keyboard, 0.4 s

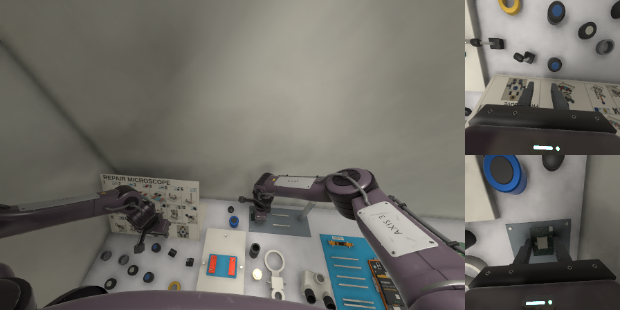R 126 818 334, 0 100 0, 9 0 100, 43. L -295 740 226, 0 100 0, -100 0 10, 35. Base. Head 5 48. Camera 836, 0 74 67, 100 0 0

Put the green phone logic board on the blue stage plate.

R> a18 r24 s24 x3
